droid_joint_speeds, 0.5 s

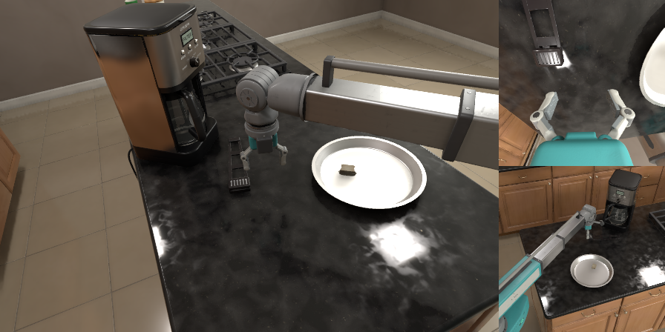R joints -83 180 199 0 -90 -125, 158 852 93, 1 0 -100, 47 -88 1, 70. Torso joints 702. Camera -343 643 568, 68 34 -66, 37 -92 -9

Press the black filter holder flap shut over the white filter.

done
